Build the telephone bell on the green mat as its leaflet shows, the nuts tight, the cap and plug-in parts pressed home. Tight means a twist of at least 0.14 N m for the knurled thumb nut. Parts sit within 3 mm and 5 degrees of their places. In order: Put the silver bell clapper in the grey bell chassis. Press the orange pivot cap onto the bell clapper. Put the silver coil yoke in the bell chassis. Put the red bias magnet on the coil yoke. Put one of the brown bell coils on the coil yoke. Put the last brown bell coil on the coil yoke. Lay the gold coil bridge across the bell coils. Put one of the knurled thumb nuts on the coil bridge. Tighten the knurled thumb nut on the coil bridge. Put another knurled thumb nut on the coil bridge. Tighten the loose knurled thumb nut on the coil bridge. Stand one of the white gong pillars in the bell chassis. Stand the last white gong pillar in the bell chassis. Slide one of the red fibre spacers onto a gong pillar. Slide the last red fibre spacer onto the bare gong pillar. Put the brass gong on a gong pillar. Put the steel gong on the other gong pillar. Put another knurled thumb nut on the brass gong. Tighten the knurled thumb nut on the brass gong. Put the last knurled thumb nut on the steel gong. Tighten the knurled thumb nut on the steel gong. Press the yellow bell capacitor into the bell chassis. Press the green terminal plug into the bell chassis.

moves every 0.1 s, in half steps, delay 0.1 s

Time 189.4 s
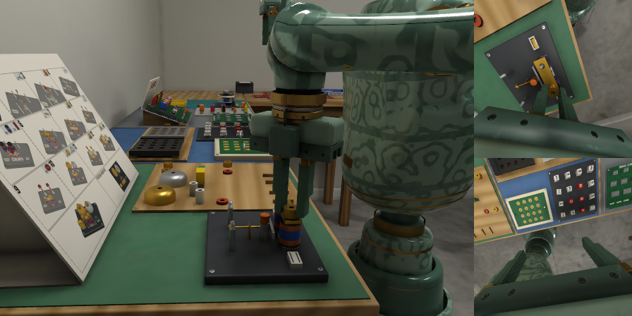C516 R518497533501600500494500600110e539470595 L515554364500600500571500430021e582498337

L500500500500572500500
L500500500500530500500
hold
hold
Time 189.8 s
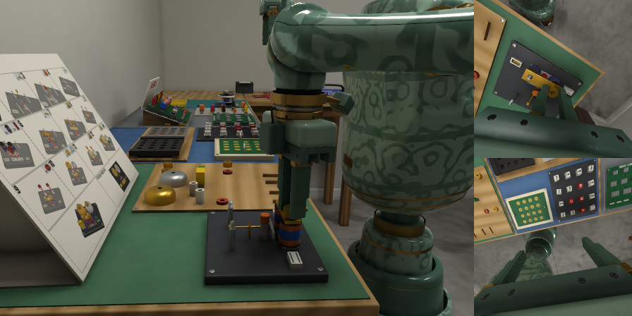C516 R518497533501600500494500600110e539470595 L515554364500600500535500406021e582498337

L500500500500500500510
L500500500500500500508
hold
hold
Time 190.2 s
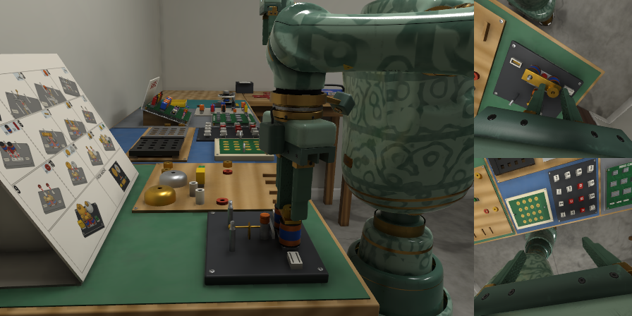C516 R518497533501600500494500600110e539470595 L515554364500600500535500406029e582498337

L502498500500496500500
L502498500500462500500
L502500500500420500500
L500500502500396500500
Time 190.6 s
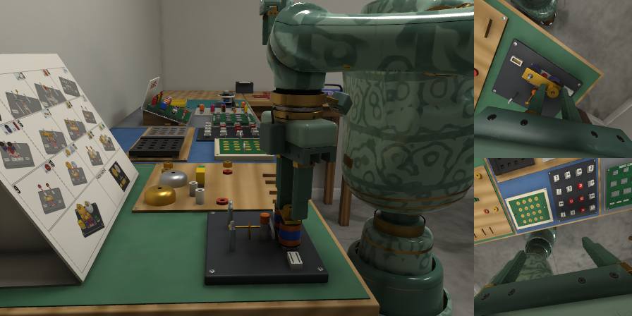C516 R518496533501600500494500600110e539470595 L515554364500600500546500411029e582498337

L500498502500390500500
L500498500500390500500
L500498500500390500500
L502500500500390500500
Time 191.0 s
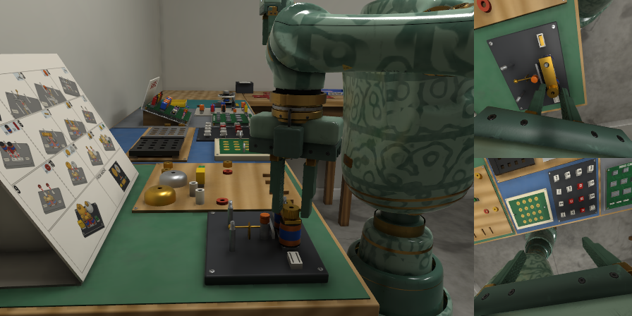C516 R518497533501600500494500600110e539470595 L515554364501600500596499471029e582498337

L502500500500390500500
L500498500500390502500
L500500500500390500500
L500500500500390500500
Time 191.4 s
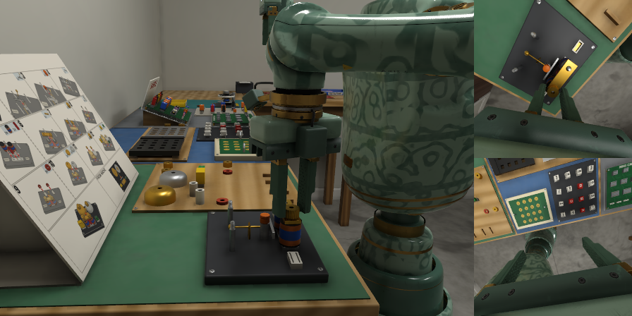C516 R518497533501600500494500600110e539470595 L515554364500600500580500560029e582498337

L500498500500390500500
L502498502500390500500
L502498500500390500500
L502500500500390500500
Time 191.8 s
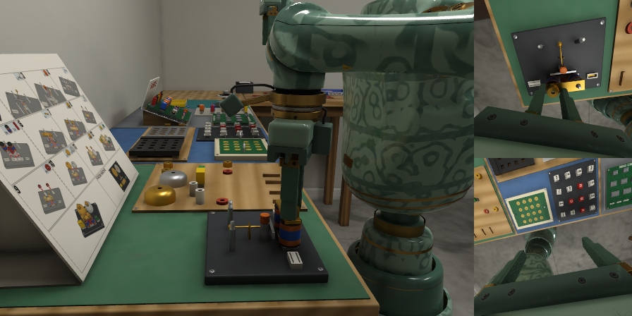C516 R518497533501600500494500600110e539470595 L515554364500600500510500599029e582499337

L500500500500390500500
L500498500500390500500
L502498500500390500500
L502498500500390500500
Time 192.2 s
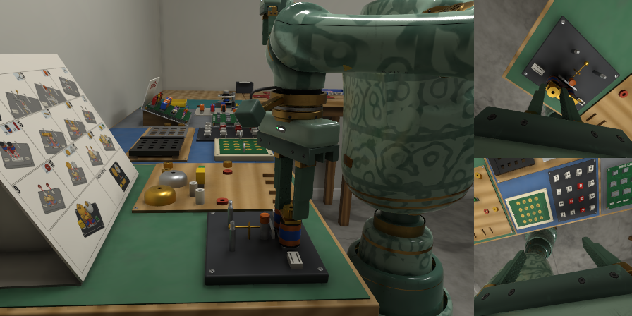C516 R518497533501600500494500600110e539470595 L515554364500600500434500575029e582499337

L500500502500390500500
L500500500500390500500
L500500500500390500500
L502500500500390500500
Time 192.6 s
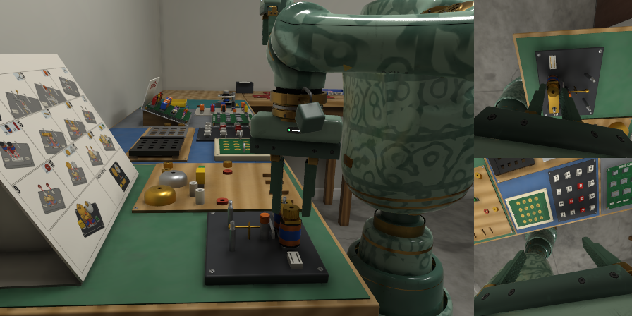C516 R518497533501600500494500600110e539470595 L515554364500600500400500502029e582499337

L500498500500390500500
L500498500500390500500e498494498
L500500500500390500500
L502498500500390500500
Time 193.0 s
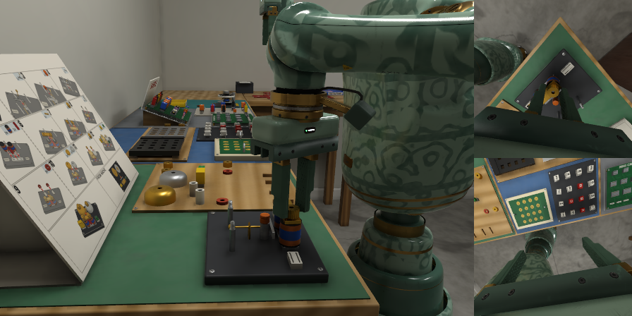C516 R518496533501600500494500600110e539470595 L515554364500600499424500435029e582499337

L502500502502394500500
L500498500500426500500
L502500500500470500500
hold
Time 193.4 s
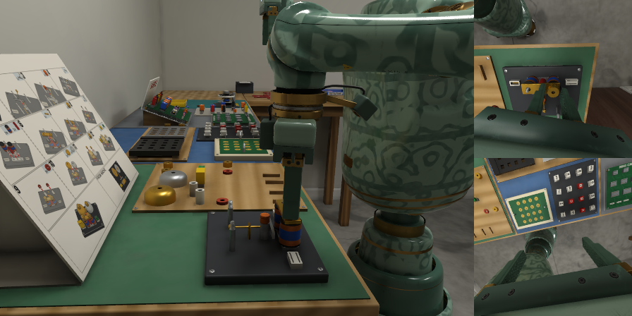C516 R518497533501600500494500600110e539470595 L515554364500600499487499401029e582499337

L500498500500500500488
L500498500
hold
hold
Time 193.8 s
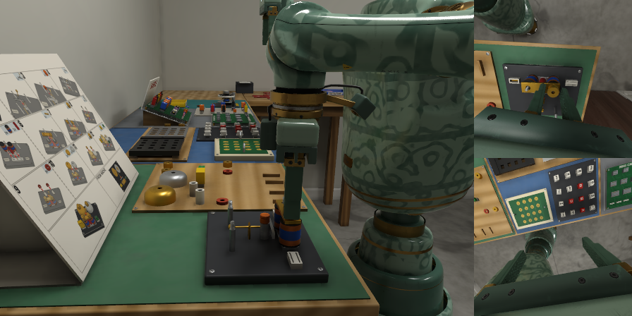C516 R518497533501600500494500600110e539470595 L515554364500600499488499401029e582499337

hold
hold
L502500500500504500500
L502500500500538500496
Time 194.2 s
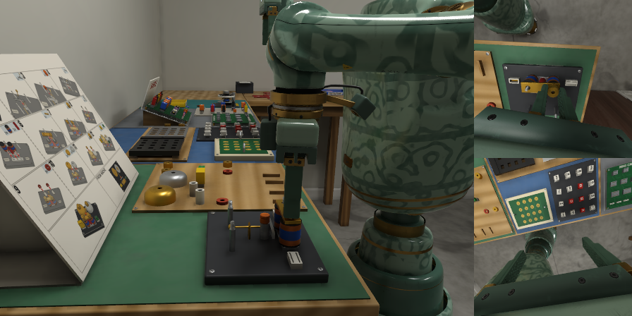C516 R518497533501600500494500600110e539470595 L515554364500600499487499401021e582499337

L502500500500580500500
L500500502500604500500
L500500502500610500500
L500500502500610500500
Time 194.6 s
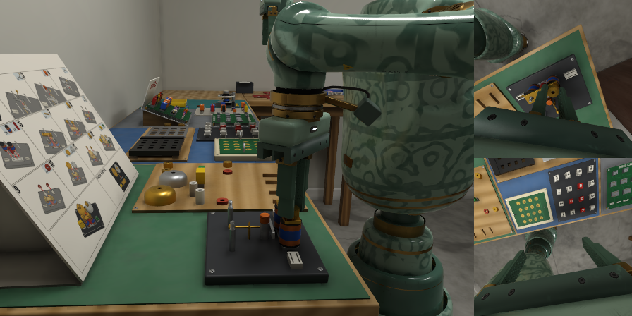C516 R518496533501600500494500600110e539470595 L515554364500600500426500433021e582499337

L502500500500610500500
L502500500500610500500
L502500502500610500500
L502500502500610500500
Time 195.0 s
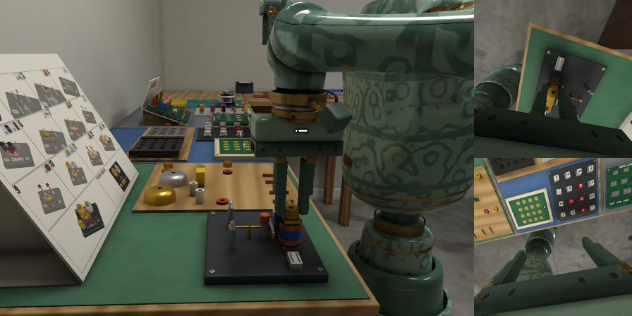C516 R518497533501600500494500600110e539470595 L515554364500600500400500509021e582499337

L502500502500610500500
L502500502500610500500
L502500502500610500500
L502500502500610500500
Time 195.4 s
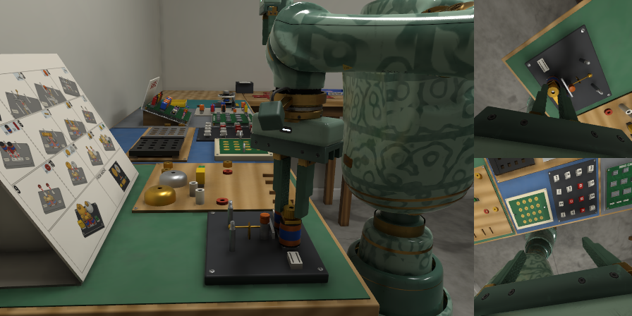C516 R518497533501600500494500600110e539470595 L515554364500600500439500579021e582499337

L502500502500610500500
L502500502500610500500
L502500500500610500500
L502500500500610500500
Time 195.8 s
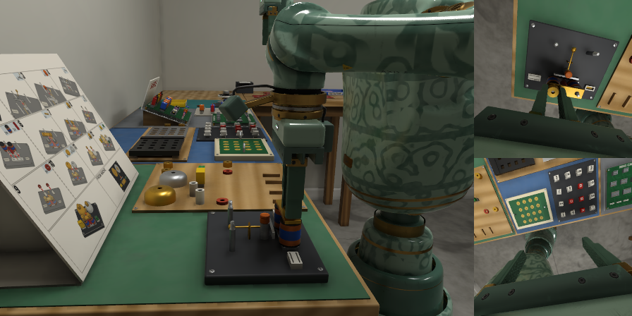C516 R518497533501600500494500600110e539470595 L515554364500600500517500599021e582499337

L502500500500610500500
L502500500500610500500
L502500500500610500500
L502500500500610500500
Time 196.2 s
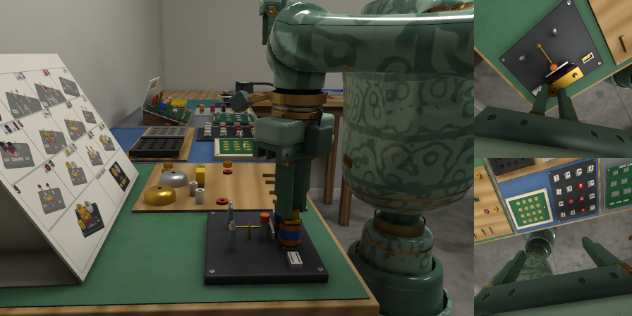C516 R518497533501600500494500600110e539470595 L515554364500600500578500563021e582499337

L502500500500610500500
L502500500500610500500
L502500500500610500500
L502500500500610500500
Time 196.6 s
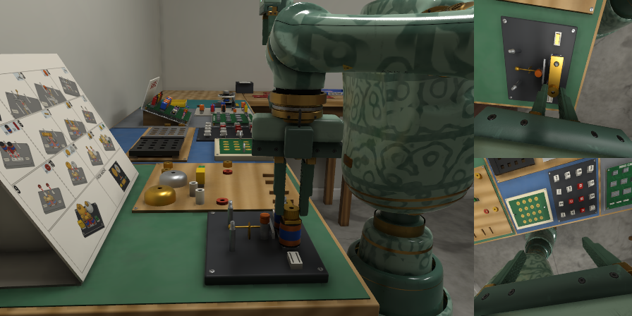C516 R518497533501600500494500600110e539470595 L515554364500600500599500485021e582499337

L502500500500610500500
L502500500500610500500
L502500500500608500500
L502500500500574500500
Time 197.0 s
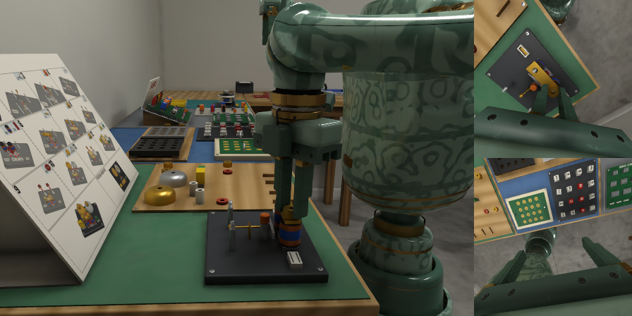C516 R518497533501600500494500600110e539470595 L515554364500600500547500412021e582499337

L502500500500530500500
hold
hold
L500500500500500500510
L500500500500500500508
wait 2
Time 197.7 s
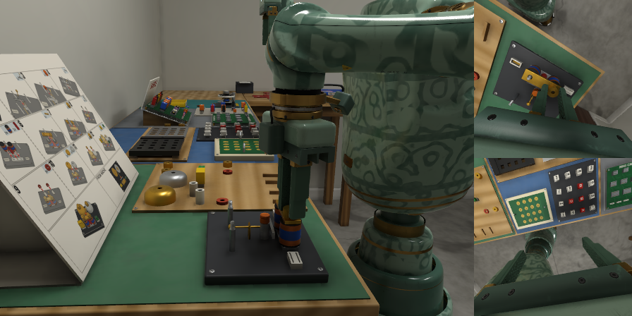C516 R518497533501600500494500600110e539470595 L515554364501600500535499406021e582499337

hold
hold
L502500500500496500500
L502498502500464500500
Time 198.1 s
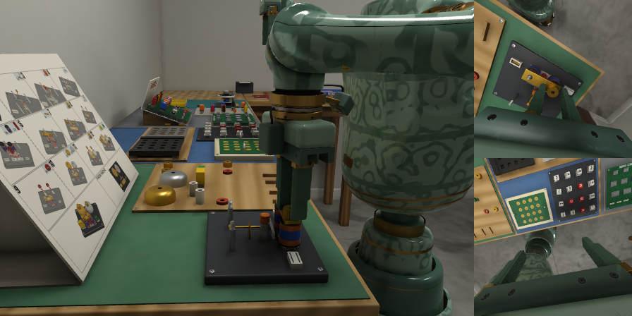C516 R518497533501600500494500600110e539470595 L515554364501600500536499407029e582499337

L500498502500424500500
L500500500500402500500
L500498500500398502500
L502498500500396502500
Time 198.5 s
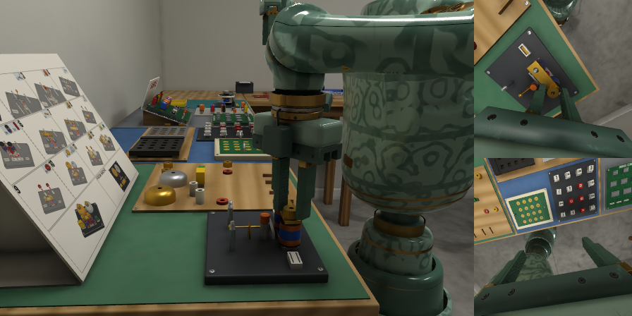C516 R518497533501600500494500600110e539470595 L515554364501600500580499440029e582499337

L502500500500396500500
L500498500500396500500
L500498500500396500500
L500500500500396500500
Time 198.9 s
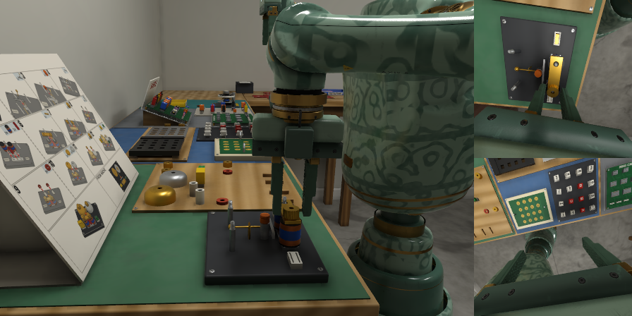C516 R518497533501600500494500600110e539470595 L515554364500600500600500504029e582499337

L500500500500396500500
L502498500500396500500
L502498500500396500500
L500498500500396500500
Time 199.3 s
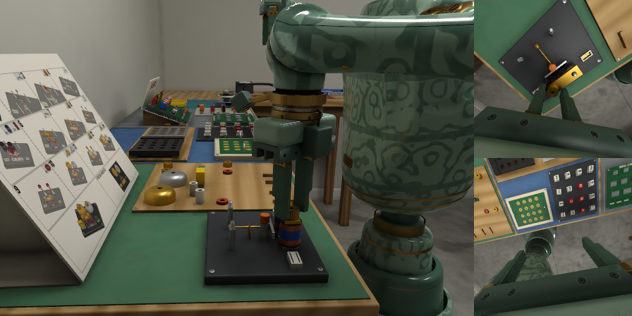C516 R518497533501600500494500600110e539470595 L515554364500600500560500580029e582499337

L500500500500396500500
L500500500500396500500
L500498502500396500500
L502500502500396500500
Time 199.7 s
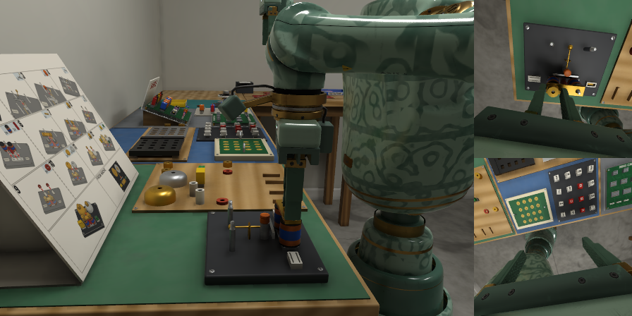C516 R518497533501600500494500600110e539470595 L515554364500600500487500599029e582500337

L502500500498396500500
L500498500500396500500
L500498500500396500500
L500500500500396500500
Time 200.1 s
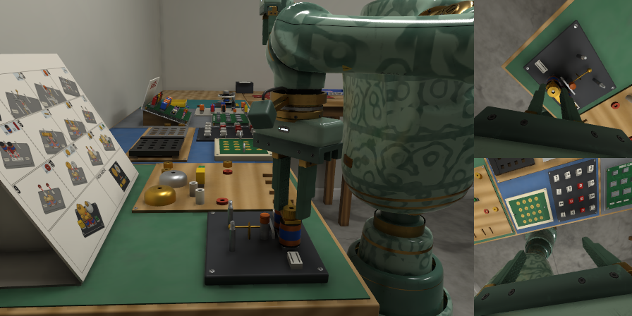C516 R518497533501600500494500600110e539470595 L515554364500600500421500561029e582500337

L502500502500396500500
L502498502500396500500
L500498500500400500500
L500500500500432500500
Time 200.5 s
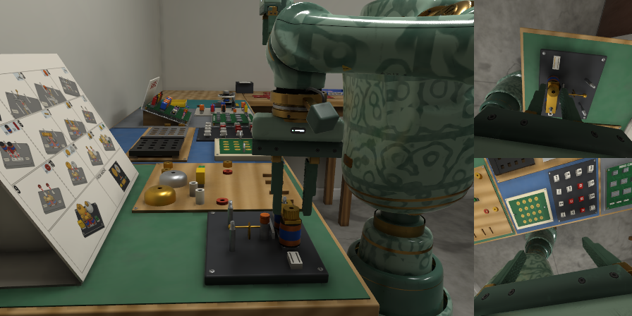C516 R518497533501600500494500600110e539470595 L515554364500600499401500488029e582501337

L500500500500472500500
hold
L502498500500500500471
hold
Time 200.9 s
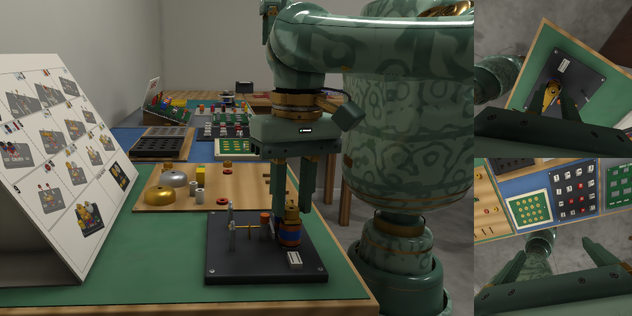C516 R518497533501600500494500600110e539470595 L515554364500600499406500467029e582501337

L500500500
hold
L502500500500504500500
L502500500500534500500
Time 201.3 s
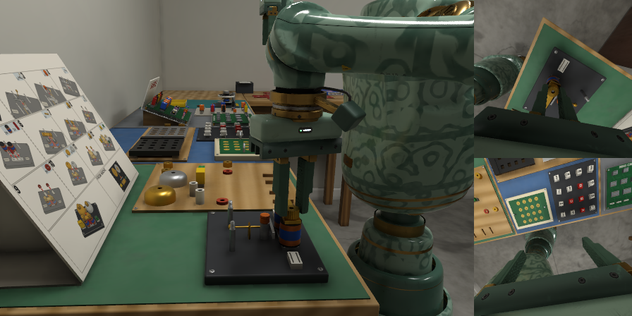C516 R518496533501600500494500600110e539470595 L515554364500600499406500467020e582501337

L502500500500574500500
L502500500500594500500
L502500500500600500500
L502500500500600500500
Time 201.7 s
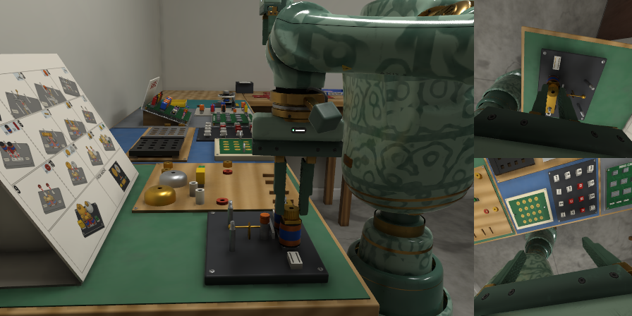C516 R518497533501600500494500600110e539470595 L515554364500600499402500521020e582500337

L502500500500600500500
L502500500500600500500
L502500500500600500500
L502500500500600500500
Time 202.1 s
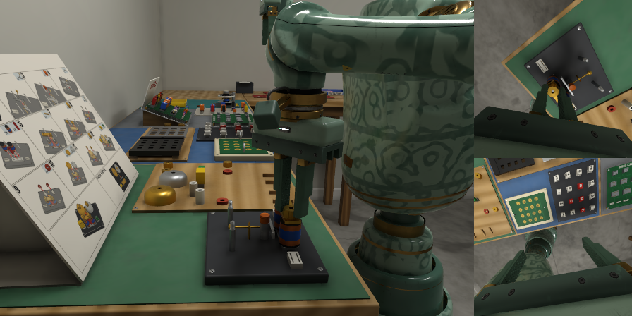C516 R518497533501600500494500600110e539470595 L515554364500600500436500576020e582500337

L502500500500600500500
L502500500500600500500
L502500500500600500500
L502500500500602500500
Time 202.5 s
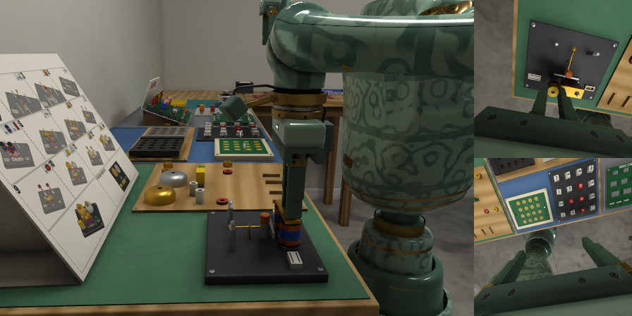C516 R518497533501600500494500600110e539470595 L515554364500600500514500599020e582500337

L502500500500602500500
L502500500500600500500
L502500500500600500500
L502500502500600500500
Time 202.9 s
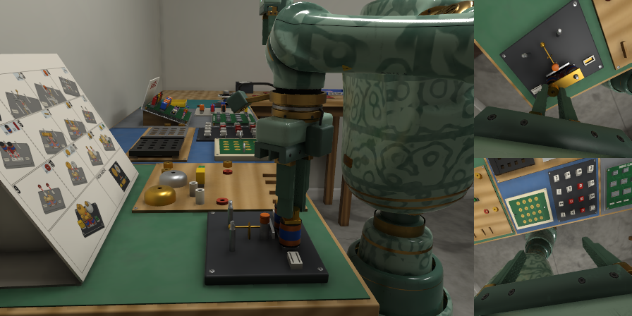C516 R518497533501600500494500600110e539470595 L515554364500600500579500562020e582500337

L502500502500600500500
L502500502500600500500
L502500502500598500500
L502500502500588500500
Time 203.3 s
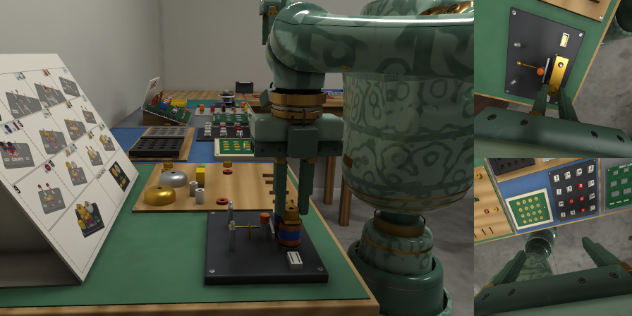C516 R518497533501600500494500600110e539470595 L515554364501600500600499492020e582500337

L502500500500574500500
L502500502500556500500
L502500502500542500500
L502500502500532500500
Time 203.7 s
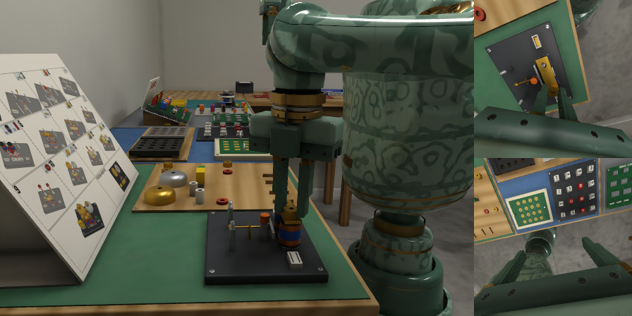C516 R518497533501600500494500600110e539470595 L515554364500600499584499445020e582500337

L502500502500526500500
L502500502500524500500
L502500500500522500500
L502500500500514500500
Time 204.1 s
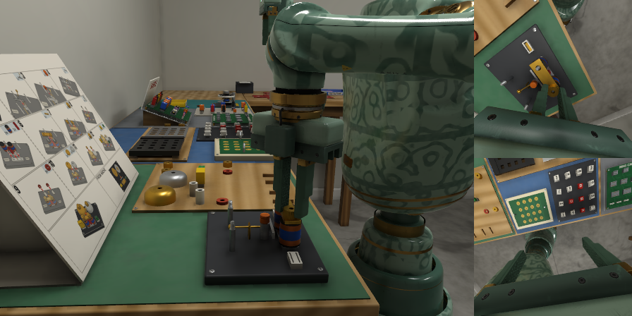C516 R518497533501600500494500600110e539470595 L515554364500600499573499432020e582500337

hold
hold
L500500500500502500510
L500500500500502500509
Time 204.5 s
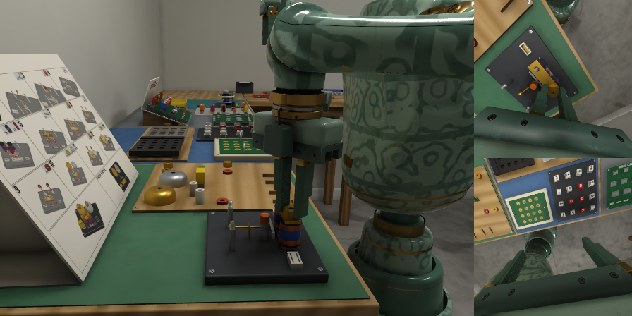C516 R518497533501600500494500600110e539470595 L515554364500600499569499428020e582499337

hold
hold
L500494502
L501478504500498500500
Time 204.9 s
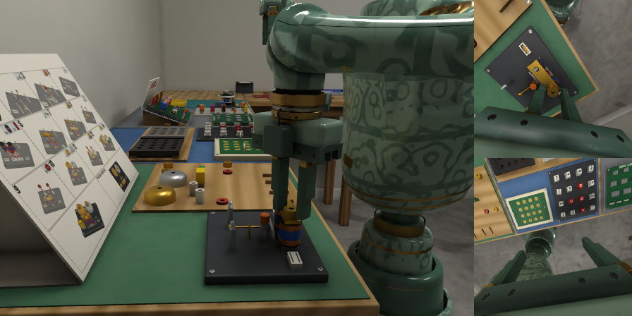C516 R518497533501600500494500600110e539470595 L515554364500600499569499427029e582500337

L498468514500490500500
L493474535500476500500
L484484561500462500505
L480492584500446500500
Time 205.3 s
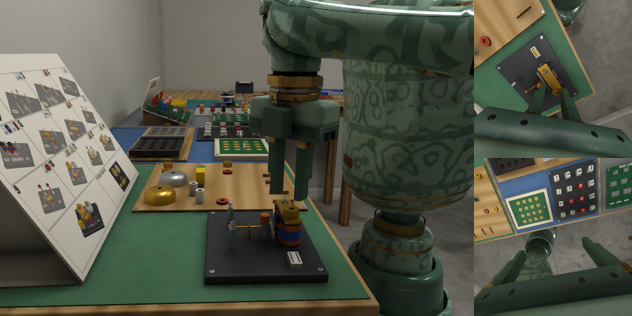C516 R518496533501600500494500600110e539470595 L514549370500600499577499437029e579501337

L476498598500436500500
L476500602500434500500
L474500605500432500500e409532541
L474500605500432500500e411518545
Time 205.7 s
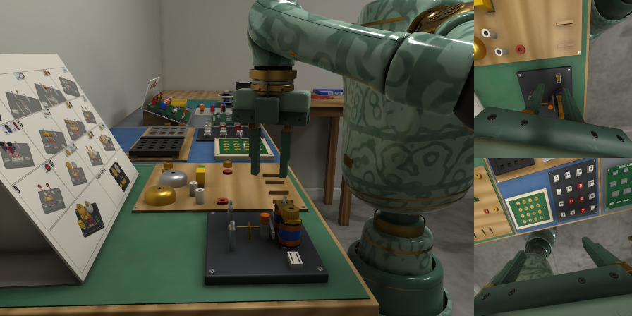C516 R518496533501600501494500600110e539470595 L508548393501600499599499485034e557511345

L474498605500432502500e414508549
L476498602502432502500e419502554
L476500602502432502500e422498560
L474500603502432500500e423494568
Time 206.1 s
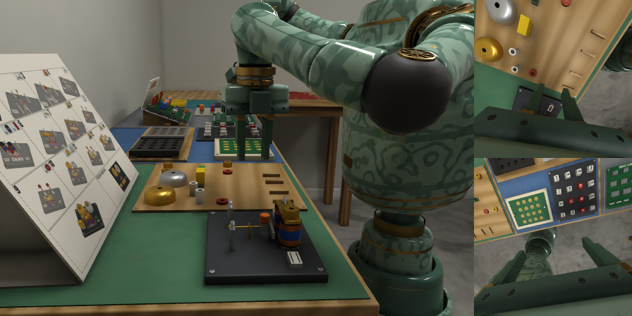C516 R518497533501600501494500600110e539470595 L503548413500600499596500530034e543512354

L474500603500432500500e428492573
L476500602500432502500e434488576
L476500604502432502500e441486579
L474500603502432502500e445486583
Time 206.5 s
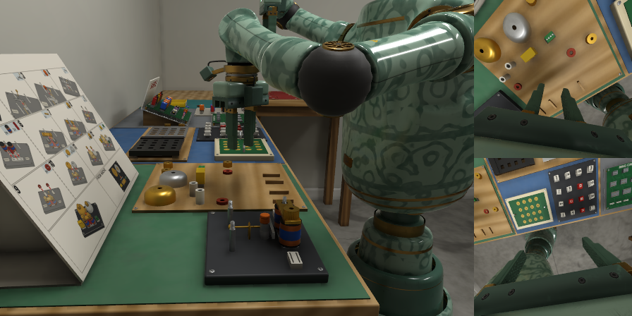C516 R518497533501600501494500600110e539470595 L497549439500600499564501577034e524509374

L474506601502432502500e454488585
L476524598502434500500e464508588
L480536586502444500500e475518578
L486538559502462502500e487518552
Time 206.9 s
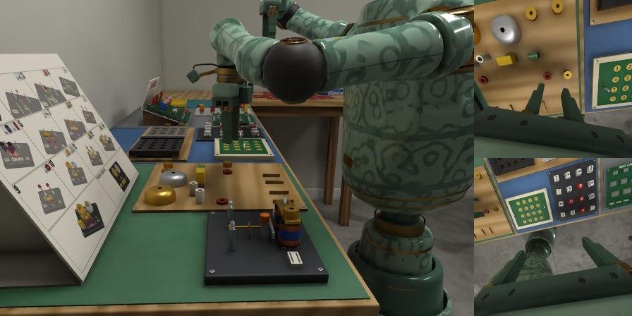C516 R518497533501600500494500600110e539470595 L492553459501600498522501597034e515509393

L492530531502476502500
L496518515502488502500
L499508506
L498502502500498500500
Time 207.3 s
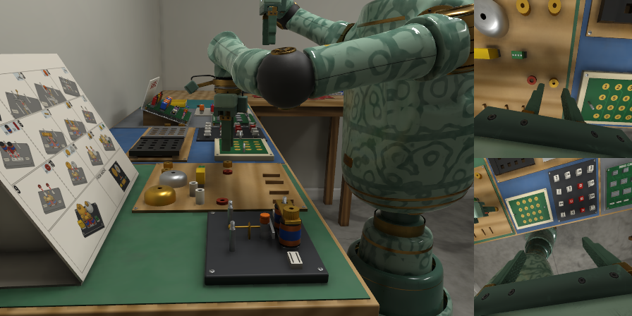C516 R518497533501600500494500600110e539470595 L490557464500600499511501599034e515511397

L500500500
hold
hold
Re498508498 L502512500e493508495
L502526500e495510493
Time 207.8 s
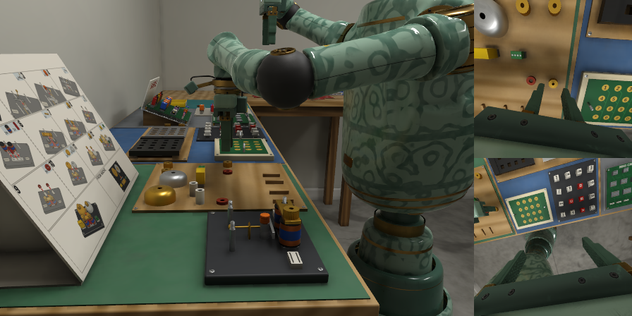C516 R518497533501600500494500600110e539470595 L490557464500600499511501599034e515511397

L500536500e501516496
L500536500
L504532499
L502520500
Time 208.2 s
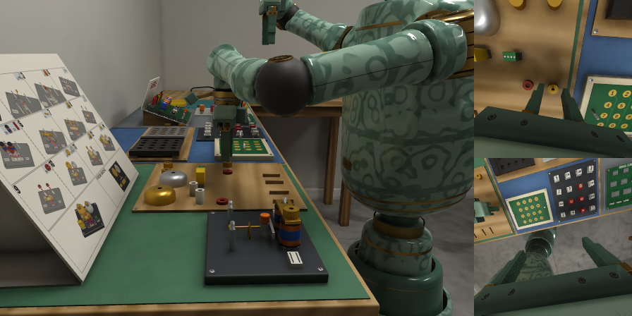C516 R518496533501600500494500600110e538470595 L490565464500600499511501599034e515515397

hold
L500502500
L502498500502500500482
hold
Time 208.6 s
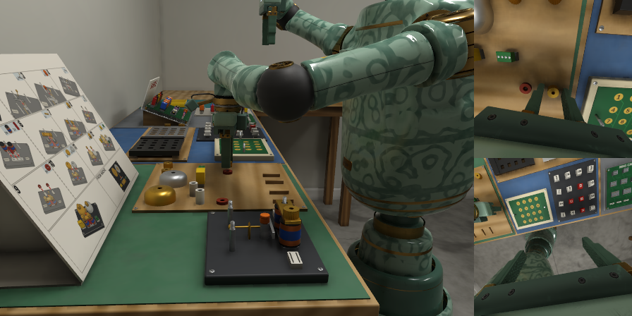C516 R518497533501600500494500600110e538471595 L490567464500600499511501599034e515516397

hold
L500500500
hold
hold
L501486496500498502500
